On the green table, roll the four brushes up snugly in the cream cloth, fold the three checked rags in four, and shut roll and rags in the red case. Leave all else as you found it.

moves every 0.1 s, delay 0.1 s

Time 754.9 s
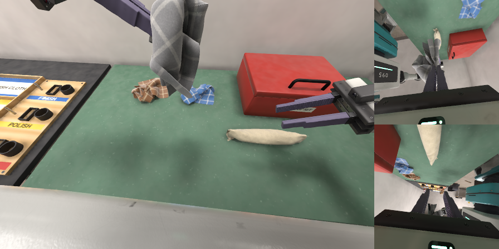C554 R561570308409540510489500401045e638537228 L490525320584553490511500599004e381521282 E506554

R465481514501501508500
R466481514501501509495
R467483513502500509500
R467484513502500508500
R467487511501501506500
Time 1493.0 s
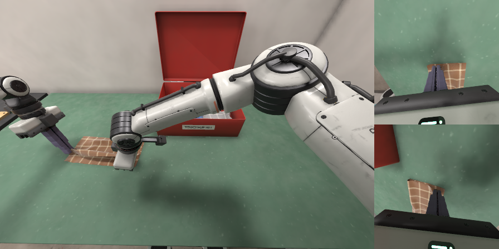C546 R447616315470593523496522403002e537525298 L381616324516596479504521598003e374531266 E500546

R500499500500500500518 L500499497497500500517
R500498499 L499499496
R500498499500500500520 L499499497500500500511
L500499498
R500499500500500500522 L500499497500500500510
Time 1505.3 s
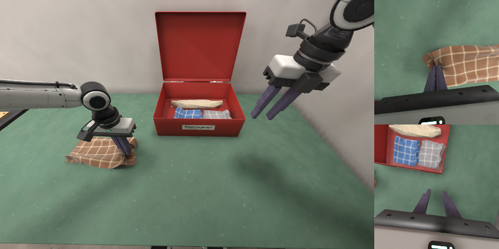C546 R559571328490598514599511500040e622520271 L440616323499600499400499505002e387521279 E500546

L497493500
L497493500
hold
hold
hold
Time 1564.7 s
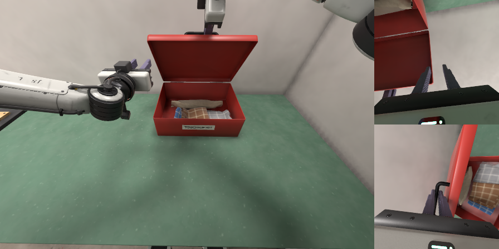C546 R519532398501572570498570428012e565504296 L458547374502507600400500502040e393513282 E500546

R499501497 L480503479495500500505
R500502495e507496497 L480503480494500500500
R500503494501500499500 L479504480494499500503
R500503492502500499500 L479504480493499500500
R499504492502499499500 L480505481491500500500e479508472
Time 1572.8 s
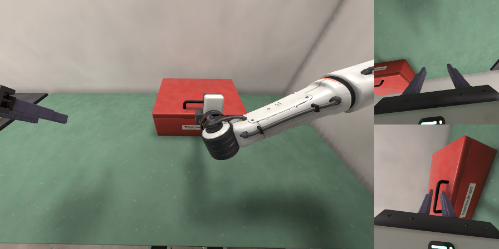C546 R518576354502534594499594466025e585521298 L406563317501585553400500502070e363538227 E500546

R505492483496500500500
R511489483494500500514
R513489483494500500500
R512489483493500500505
R512489483493501500500
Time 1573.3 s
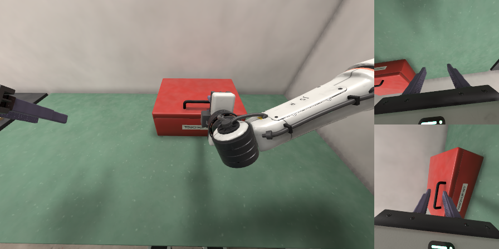C546 R522571344501541591499591459039e590516295 L406563317501585553400500502070e363538227 E500546

R513488483493501500506
R513488483493500500500
R513489483493500500503
R515492484493500500500e518489483
R517495485493500500503e521492482
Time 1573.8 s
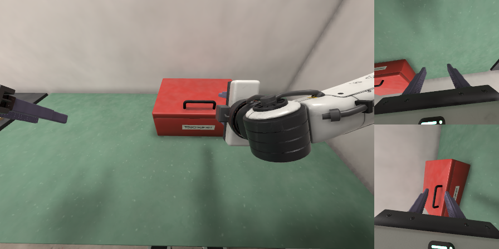C546 R529565334501553585499585447053e600510287 L406563317501585553400500502070e363538227 E500546

R518496485492500500500
R520497486492501500503
R519497486492501500500
R519496486492500500500
R518495486492500500500
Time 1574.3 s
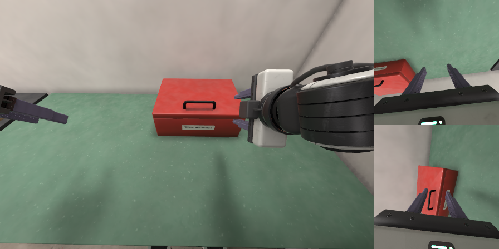C546 R539563326501564576499576436059e612509277 L406563317501585553400500502070e363538227 E500546

R518495485492500500505
R519496485492501500500
R519497485492501500503
R519497484492500500500
R519496483492500500503
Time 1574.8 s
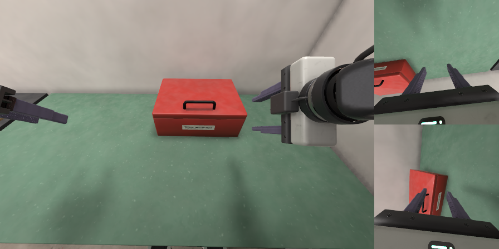C546 R549560318501575566498566425067e623511265 L406563317501585553400500502070e363538227 E500546

R519496484492500500500
R517496486493500500500
R511498491496500500500
hold
hold
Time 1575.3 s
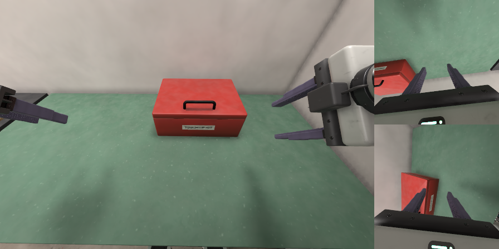C546 R558558310500583556499556417070e629515255 L406563317501585553400500502070e363538227 E500546

hold
hold
hold
hold
hold
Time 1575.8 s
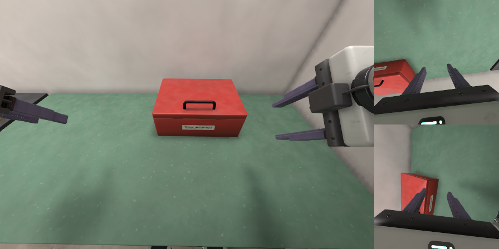C546 R558558310501583556499556417070e629515255 L406563317501585553400500502070e363538227 E500546

hold
hold
hold
hold
hold
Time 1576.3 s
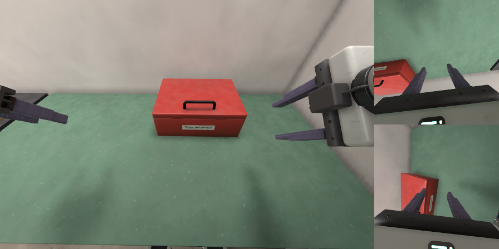C546 R558558310501583556499556417070e629515255 L406563317501585553400500502070e363538227 E500546

done
